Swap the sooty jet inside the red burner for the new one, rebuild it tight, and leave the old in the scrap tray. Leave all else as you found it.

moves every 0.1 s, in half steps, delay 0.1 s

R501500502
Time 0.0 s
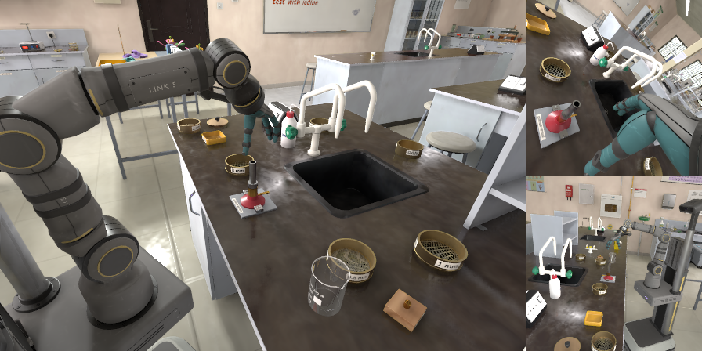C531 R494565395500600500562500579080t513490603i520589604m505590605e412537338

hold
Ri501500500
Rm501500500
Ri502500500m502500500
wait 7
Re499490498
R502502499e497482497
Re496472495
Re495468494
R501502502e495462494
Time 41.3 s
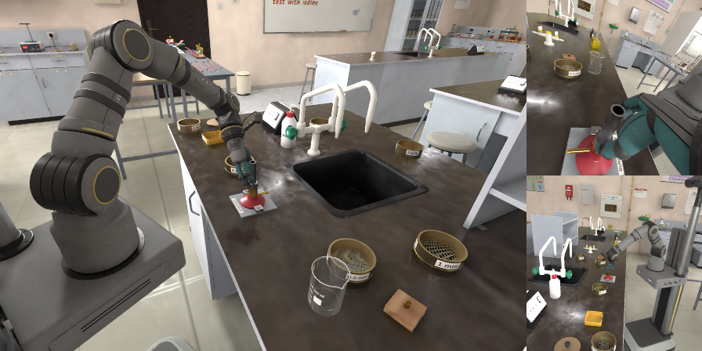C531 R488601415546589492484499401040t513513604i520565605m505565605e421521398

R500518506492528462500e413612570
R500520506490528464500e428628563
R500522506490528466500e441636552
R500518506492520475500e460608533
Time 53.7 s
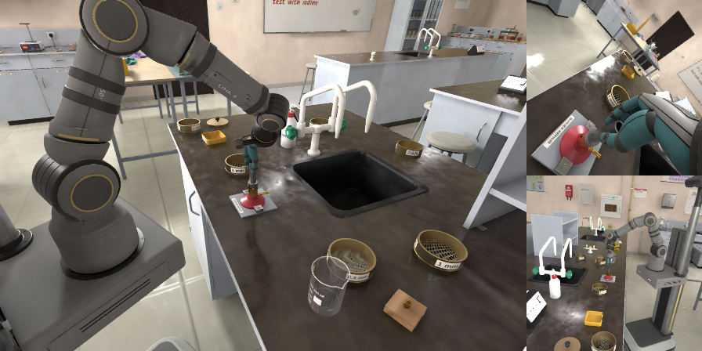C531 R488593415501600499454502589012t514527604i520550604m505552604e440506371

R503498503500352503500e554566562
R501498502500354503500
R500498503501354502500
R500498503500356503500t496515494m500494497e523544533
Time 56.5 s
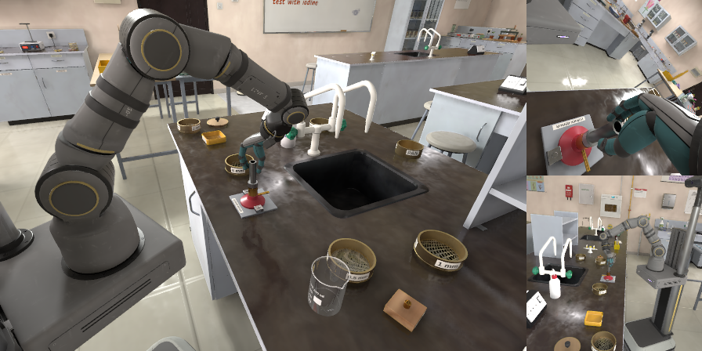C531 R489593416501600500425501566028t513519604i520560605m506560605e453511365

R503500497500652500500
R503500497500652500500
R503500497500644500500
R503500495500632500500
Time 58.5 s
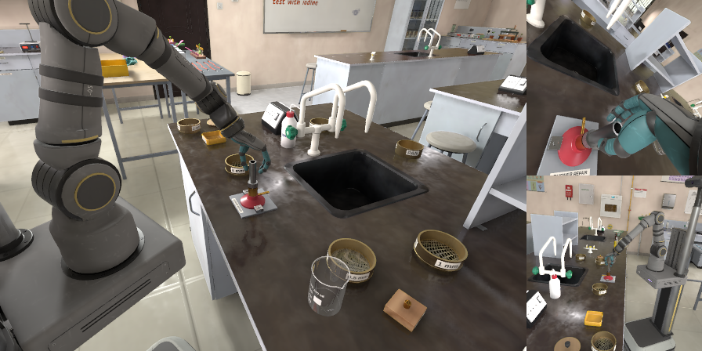C531 R490593415499600501594501465028t513519604i520560605m506560605e429502367

R497500497497652500500
R496500498497652500500
R496500498497652500500
R497500500498650501500
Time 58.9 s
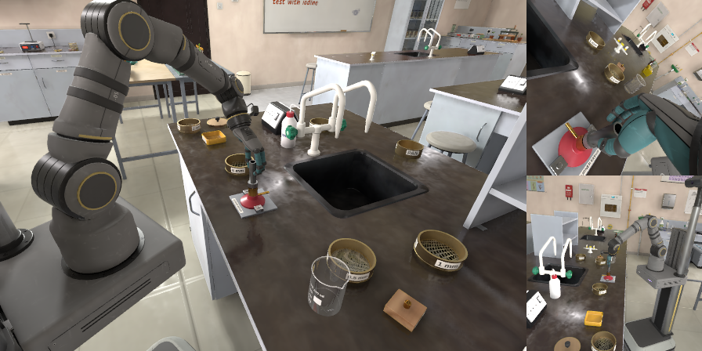C531 R489593415500600501546501411028t513519604i520560605m506560605e435508378

R497500500498650501500
R500498500498640501500
R500498500498622501500
R500498500498604501500
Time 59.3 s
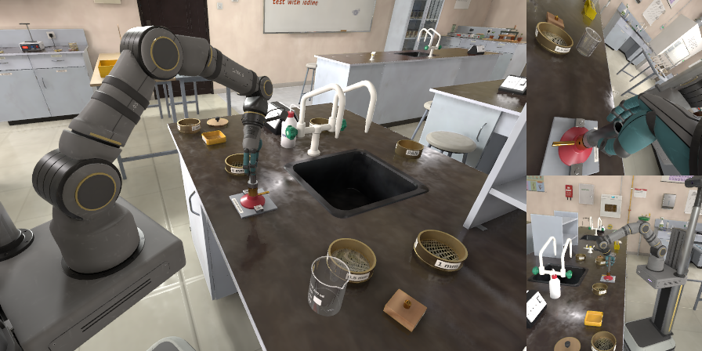C531 R489593415500600500468501405028t513519604i520560605m506560605e444517387

R500500500500588500500e511526519
R500498500500560500500
R501498502
hold
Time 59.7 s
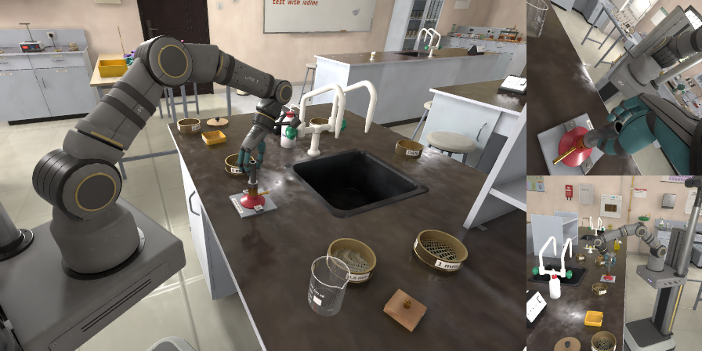C531 R489593415500600500429500430028t513519604i520560605m506560605e447522390

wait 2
Rm500499500
R500500500500496500500t500506500i500494500m500494500
R500502500500490500500t500511500i500489500m500490500
R500502500500478500500t500504499i500498499m500498499
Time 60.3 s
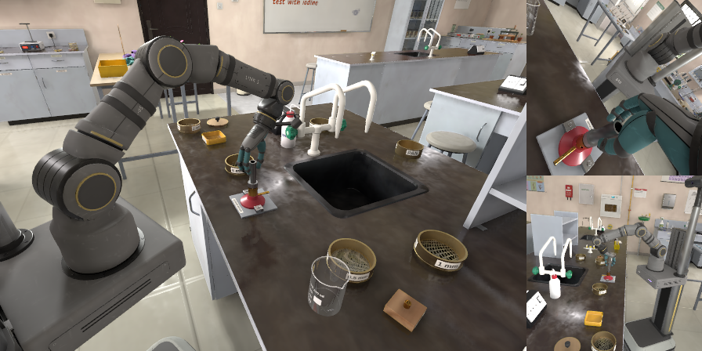C531 R489593415500600500428500431026t513520604i520559605m506558605e447523390

R500500500500462500500t499500500i500499500m500498500
R499498498500440500500t500499500i500498500
R499496498500418500500t500507499i499495500m499495499
R502496499500392500500t501513496i499493498m499493497
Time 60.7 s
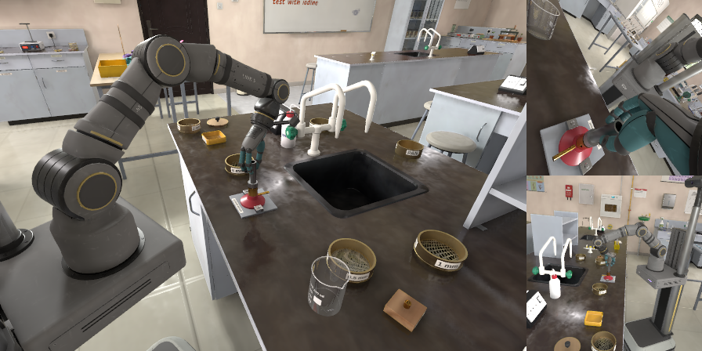C531 R489593415500600500441500419018t513523604i520554605m506554605e445522390

R502494499500372500500t501517495i499493498m499492497
R502494499500358500500
R502492499500352500500i499493498
R503492497500348500500
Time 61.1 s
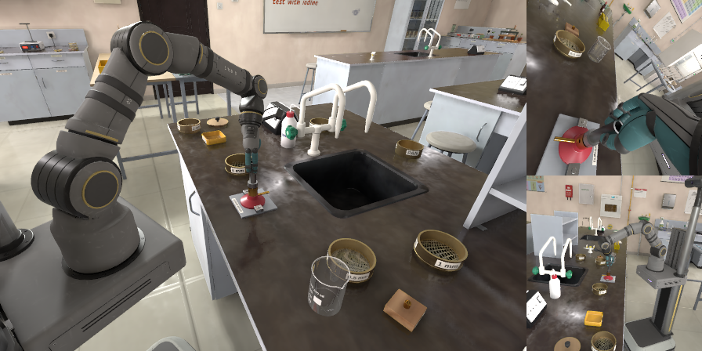C531 R489593415500600501511501401012t513526604i520551605m505550605e435513386

R502492499500346500500
R503494500500346500500
R502494499500348500500
R502494499500348500500
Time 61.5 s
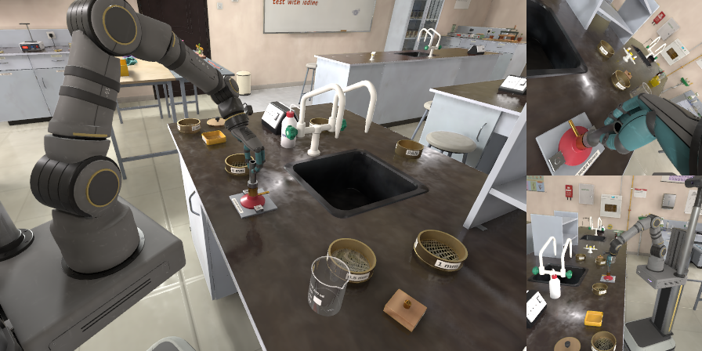C531 R489593416499600500574501433012t513526604i520550605m505550605e429505376

R502494499502352499500
R502494499502370499500
R502494499502394499500
R502494499502412499500
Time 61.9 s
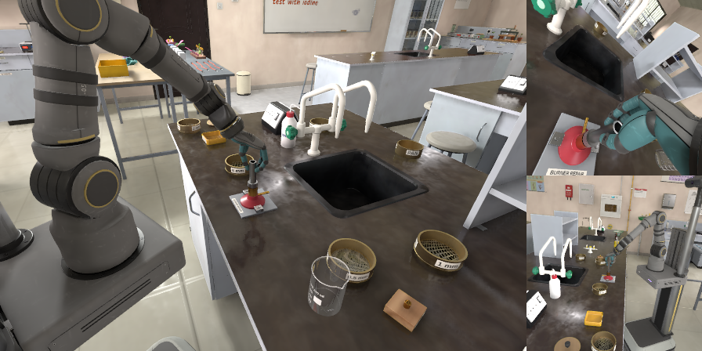C531 R489593416499600499600501507012t514526604i520550605m505550605e425499361

R500494500501422502500
R503494500503432500500
R503494500503442500500
R503494500502450499500t499514495
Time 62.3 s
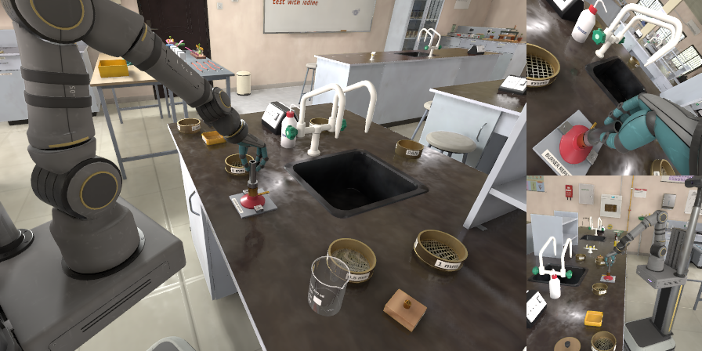C531 R488593416498600499586502551011t514527604i521551605m504551605e424499355

R503494500500454497500
R504494502500454497500
R504494502502454499500
R504494502502446499500
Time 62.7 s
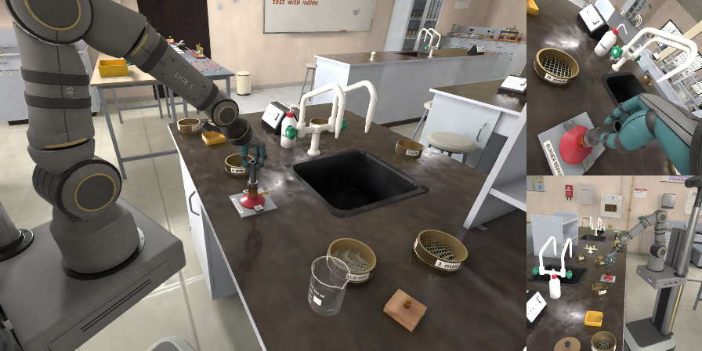C531 R489593416499600499568501574011t513527604i521551605m504551605e425499355

R504494502503424500500
R503492503503400500500
R503492503503378500500
R503492503503364500500
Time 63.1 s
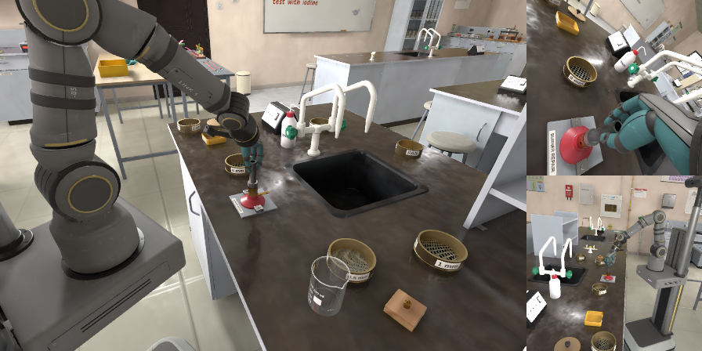C531 R489593415499600498539502592011t513527604i521551605m504551605e428499357

R503492503503354500500
R501492502503348500500
R500494500501346502500t498516495
R500494500501346502500
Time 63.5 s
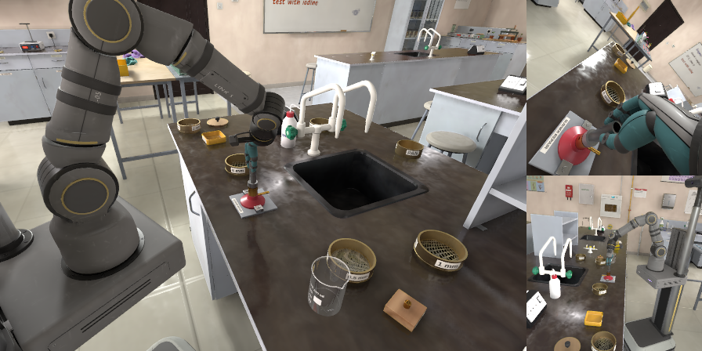C531 R489592416501600499465501594012t514525604i520550605m505549605e440504365

R500494500500346503500
R499494498498348501500
R499494498498348501500e536558561
R499494498498348501500
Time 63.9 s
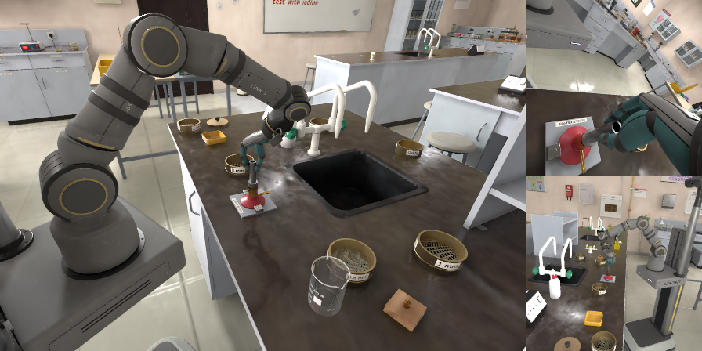C531 R489592416501600501407501537012t514526605i521551605m505550605e452514373

R500494500498362501500t497515495i498492497m501495498
R500494500497382500500
R499494498497398500500e511514507
R499494498497418500500e526508481
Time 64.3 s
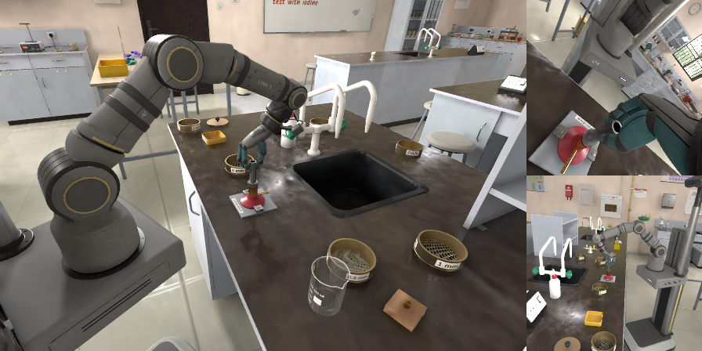C531 R489592415500600501410500456012t512526604i520551605m506551605e454521382

R500494500499446498500
R500492500499472498500
hold
hold
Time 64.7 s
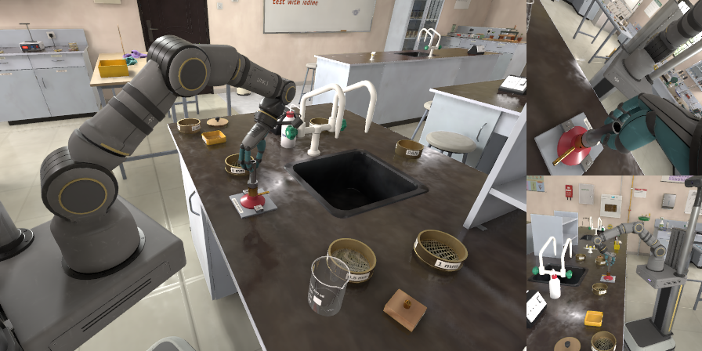C531 R489592415500600501426500433012t511526604i520550605m506551605e457521379

R500494500499498498500t501515495
hold
R499496498499500498500t500509497i499496498m499496498
R499504498499504498500t500502500i500499500m500499500
R499508498499514498500t500499500i500501500m500501500
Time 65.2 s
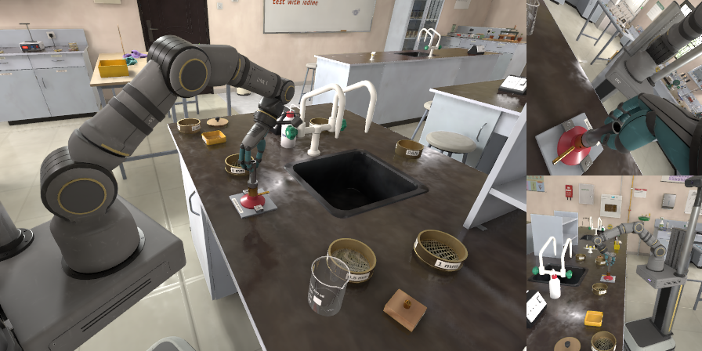C531 R489592415500600501427500431012t512526604i520551605m506551605e458522379

R500508500499526498500t500499500i500501500m500502500
R500506500499544498500t499498500i500502500m500503500
R502502499500566500500t500498500i500503500m500503500
R500500500500590500500t500493500i500508500m500508500
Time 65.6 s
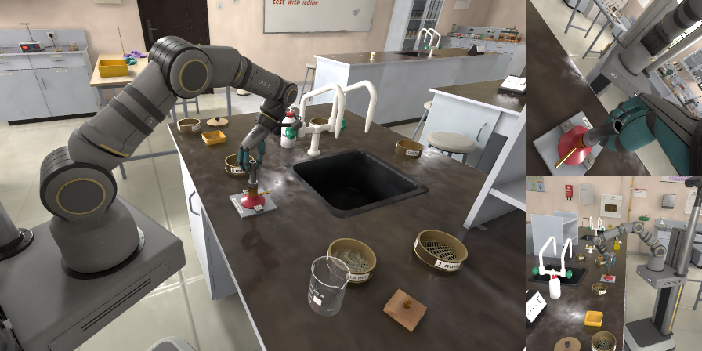C531 R488593416500600500417500444017t511523605i521553605m506553605e458522378

R502498499500614500500t501495500
R501498502498634501500m500505500
R501498502498644501500
R501498502500650500500
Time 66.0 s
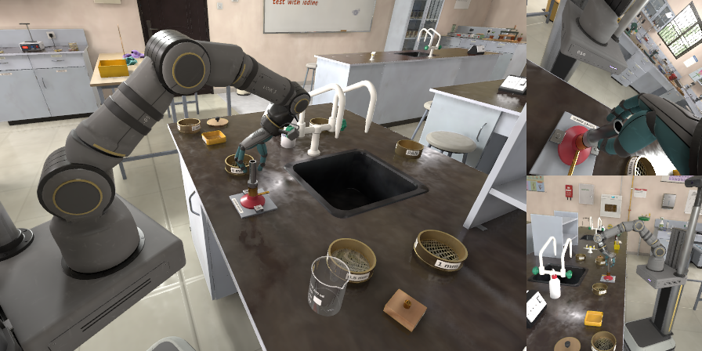C531 R488593416501600500400501502029t512518605i521560605m506560605e459519373

R503498500500652500500
R503498500501652502500
R503498500501652502500
R502498499501652502500
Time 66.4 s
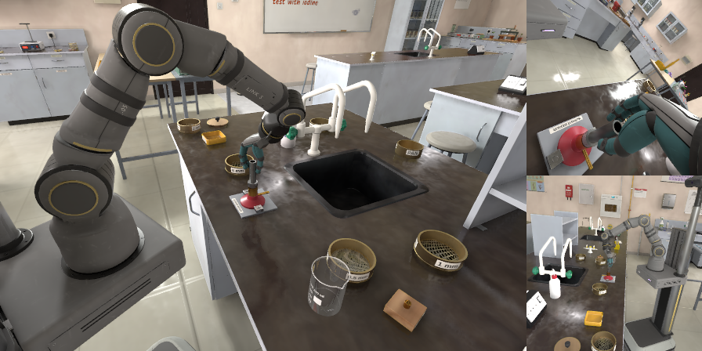C531 R488593416501600500434501575029t512518605i521560605m506561605e452509364

R503500497500652500500
R503500497500646500500
R503500495500634500500
R503500495500622500500
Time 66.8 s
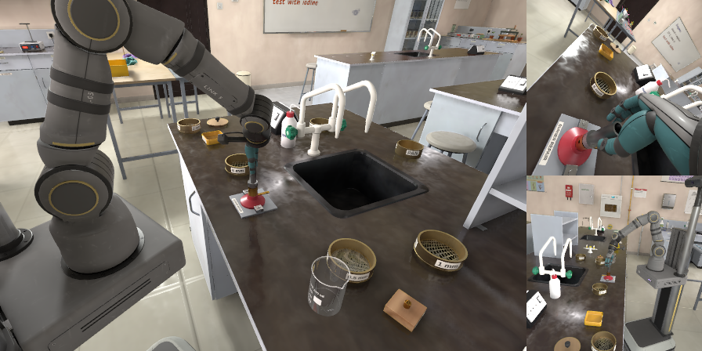C531 R489593416500600499510501599029t512518605i521560605m506561605e437501358

R502500496500604500500
R503500497499580498500
R504498502500560497500
R503498503502548499500
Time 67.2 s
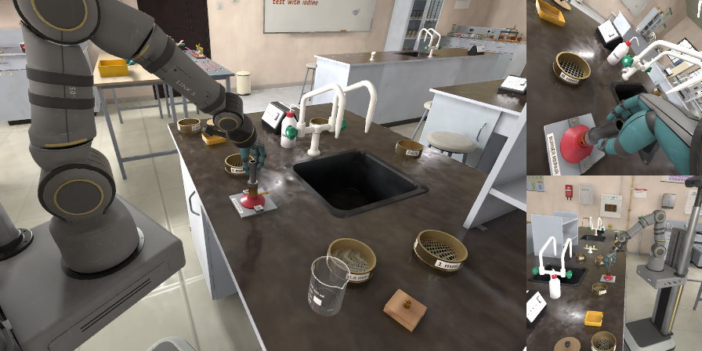C531 R489593415499600498563502577029t512518605i521560605m506561605e426498355

R503498503502544499500
R501498502503542500500
R503498500502542499500
R503498500500548500500
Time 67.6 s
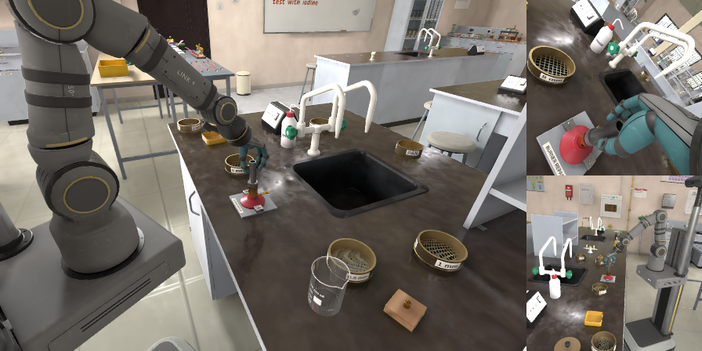C531 R489593416499600499578501563029t512518605i521560605m506561605e425498355

R504498499500564500500
R506498500500578497500
R506496500500592497500
R506496500500610497500
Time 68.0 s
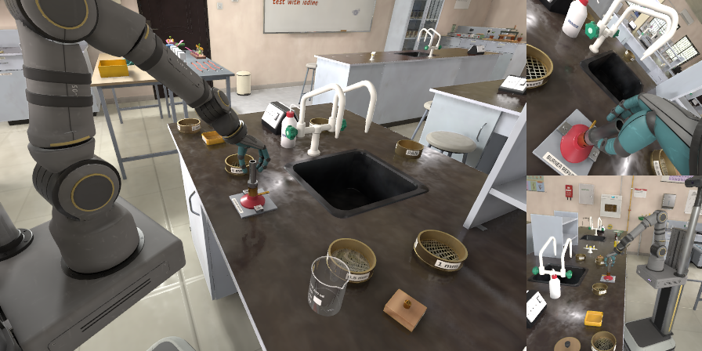C531 R489593415498600499596502527029t512518605i521560605m506561605e425499358

R506496500500628497500
R503500500500642497500
R500500500499650498500
R499500498499652498500
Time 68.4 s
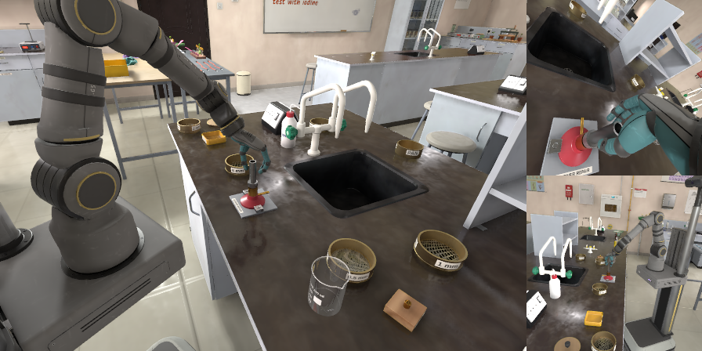C531 R489593416499600501594501465029t512518605i521560605m506561605e428501366

R496500498497652500500
R497500497497652500500
R496500498498650501500
R497500500498650501500
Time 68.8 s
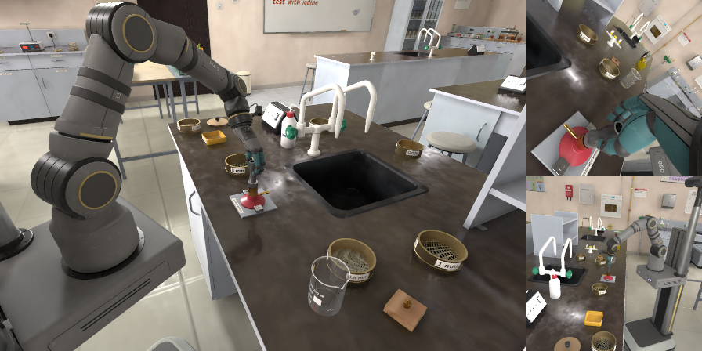C531 R489593415500600501537501407029t512518605i521560605m506561605e435509380

R497500500498646501500e564560535
R500498500498630501500
R500498500498612501500
R500500500498598501500e523530515
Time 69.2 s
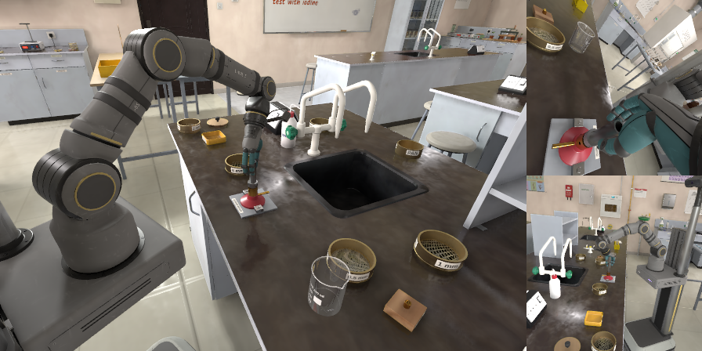C531 R489593415500600500461501408029t512518605i521560605m506561605e445518387

R500500500498576501500e502524522
R500498500500546500500
R501498502
hold
